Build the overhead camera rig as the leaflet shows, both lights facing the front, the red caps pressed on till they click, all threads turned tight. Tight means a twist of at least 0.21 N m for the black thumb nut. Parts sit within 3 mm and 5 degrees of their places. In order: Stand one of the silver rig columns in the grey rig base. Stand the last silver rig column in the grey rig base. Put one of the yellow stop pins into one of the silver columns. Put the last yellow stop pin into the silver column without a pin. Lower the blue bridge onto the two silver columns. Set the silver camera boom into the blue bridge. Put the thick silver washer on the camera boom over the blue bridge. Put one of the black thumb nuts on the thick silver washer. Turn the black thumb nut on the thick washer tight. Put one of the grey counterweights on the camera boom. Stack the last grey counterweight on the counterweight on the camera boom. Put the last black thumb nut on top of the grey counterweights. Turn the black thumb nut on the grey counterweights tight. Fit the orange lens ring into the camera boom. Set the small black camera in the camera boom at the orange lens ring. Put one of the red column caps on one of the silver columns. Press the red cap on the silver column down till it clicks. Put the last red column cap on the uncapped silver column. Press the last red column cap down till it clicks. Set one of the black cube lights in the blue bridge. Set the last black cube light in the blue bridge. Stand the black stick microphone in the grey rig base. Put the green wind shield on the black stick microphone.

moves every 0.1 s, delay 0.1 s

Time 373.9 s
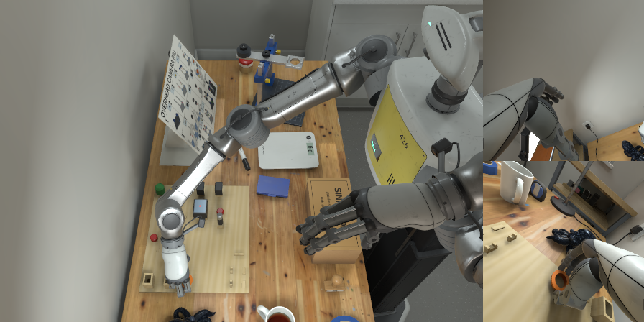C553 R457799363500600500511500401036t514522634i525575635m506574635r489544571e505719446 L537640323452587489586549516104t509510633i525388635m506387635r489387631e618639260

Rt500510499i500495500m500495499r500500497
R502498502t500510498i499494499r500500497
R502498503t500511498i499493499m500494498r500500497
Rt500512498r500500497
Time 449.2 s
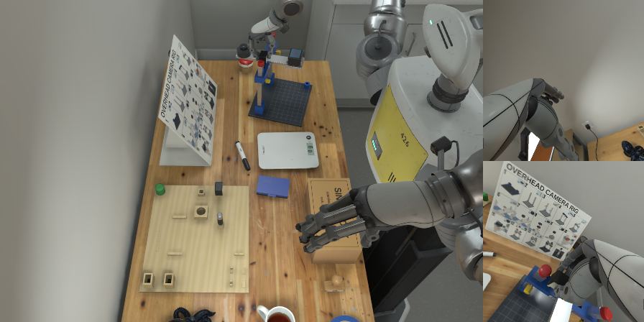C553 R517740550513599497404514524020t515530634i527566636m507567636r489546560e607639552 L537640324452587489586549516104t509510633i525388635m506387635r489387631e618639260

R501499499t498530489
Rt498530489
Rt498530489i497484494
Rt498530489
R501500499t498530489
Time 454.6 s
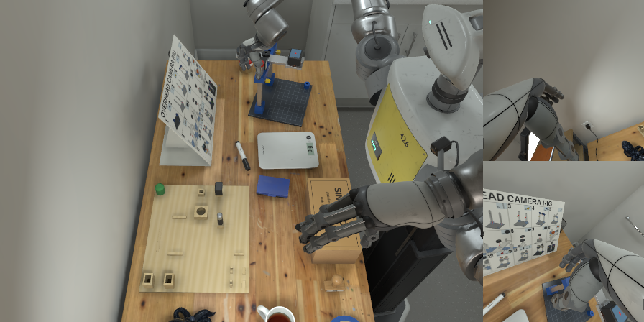C553 R507735520506599489451513586055t513515634i526586635m507586635r489543571e576644555 L537640324452587489586549516104t509510633i525388635m506387635r489387631e619639260

R492510473500519499500
R493511473500518500500
R493511473500518500500e452514485
R493511473500519500500
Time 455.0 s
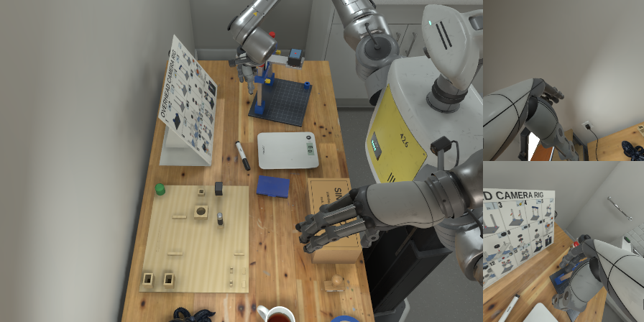C553 R503739509503599488477513596055t513515634i526586635m507586635r489543571e555650552 L537640324452587489586549516104t509510633i525388635m506387635r489387631e619639260

R492511473501519500500
R492512474501519500500
R492512474500519500500
R493513475500519500500
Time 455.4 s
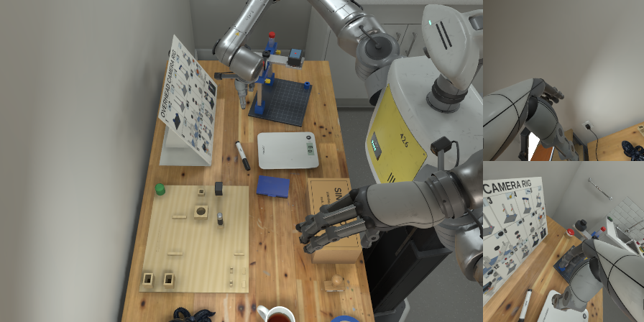C553 R499744497499599488505512599055t513515634i526586635m507586635r489543571e537657544 L537640323452587489586549516104t509510633i525388635m506387635r489387631e618639260

R494513475500519500500
R493513474500519500500
R493513474500518500500
R493513475500518500500
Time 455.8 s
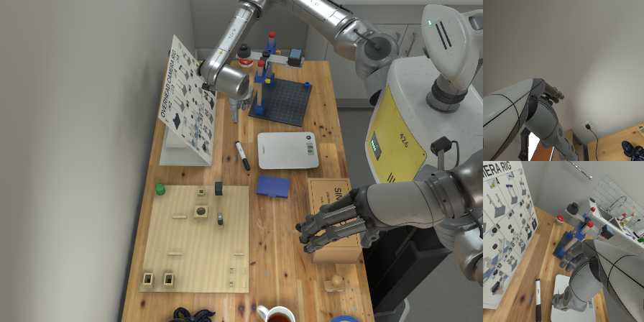C553 R495750487496599489533511594055t513515634i526586635m507586635r489543571e524665536 L537640324452587489586549516104t509510633i525388635m506387635r489387631e618639260

R493513475499519500500
R492513475499519500500
R492514476500519500500e482515479
R493515476500519501500
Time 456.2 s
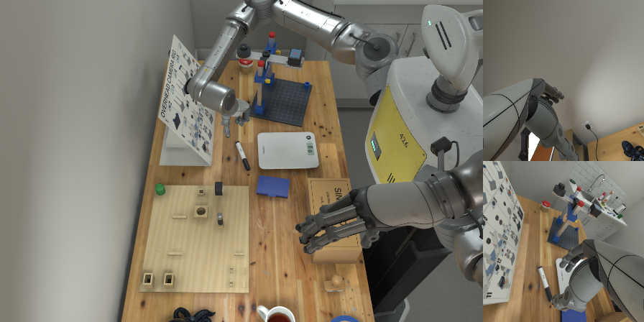C553 R491756476494599491558511581055t513515634i526586635m507586635r489543571e515673527 L537640323452587489586549516104t509510633i525388635m506387635r489387631e618639260

R493514475500518501500
R493514476500518500500
R493514476499519500500
R493515476499519501500
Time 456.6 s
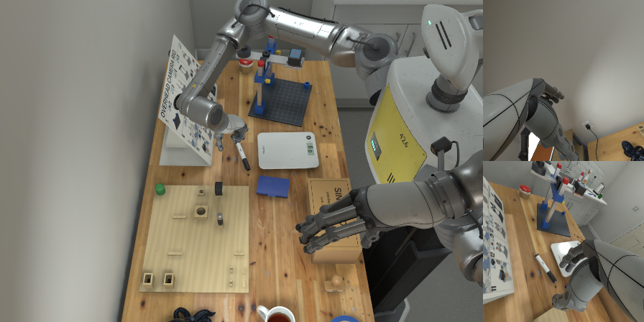C553 R488763465492599494578510562055t513515634i526586635m507586635r489543571e508680518 L537640323452587489586549516104t509510633i525388635m506387635r489387631e618639259

R493515477500519501500
R493515476500519500500
R493516476499518500500
R493517477499518501500
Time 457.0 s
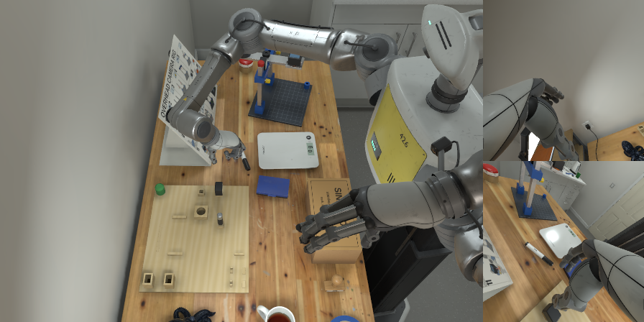C553 R484769455490599497592510537055t513515634i526586635m507586635r489543571e505688511 L537640323452587489586549516104t509510633i525388635m506387635r489387631e618639259

R494517478499519501500
R494516479499519501500
R495515484500515500500
R497512489500511500500
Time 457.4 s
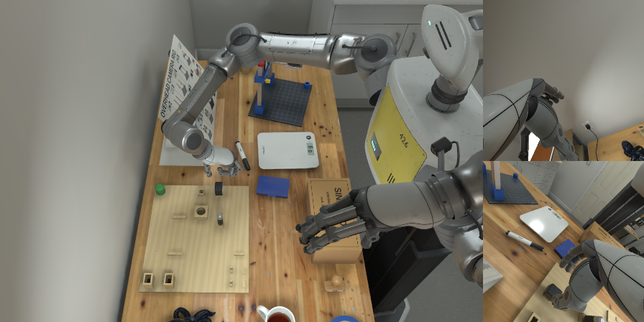C553 R481777445490599500599510510055t513515634i526586635m507586635r489543571e503695504 L537640323452587489586549516104t509510633i525388635m506387635r489387631e618639259

R499507494499506501500
hold
hold
hold
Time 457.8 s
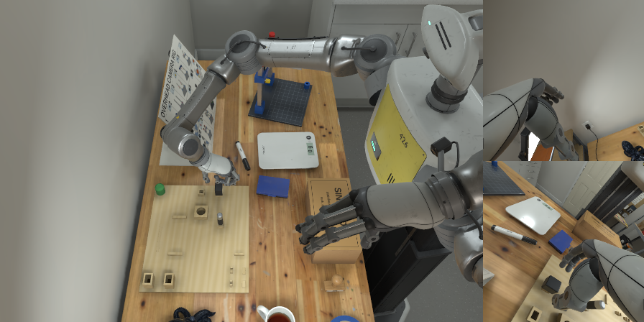C553 R480781441490599501599510500055t513515634i526586635m507586635r489543571e503699502 L537640323452587489586549516104t509510633i525388635m506387635r489387631e618639259

hold
hold
R501500502
hold
hold
